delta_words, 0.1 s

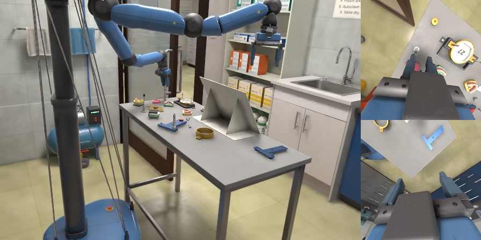R 362 196 1286, 0 100 0, 100 0 -5, 94. L -86 522 2200, 16 97 19, 78 0 -62, 29. Base. Camera 648, 1 34 94, 100 -4 0

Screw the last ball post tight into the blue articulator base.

R right 0 L left 2 down 5 away 16 ccw 4 B500500500
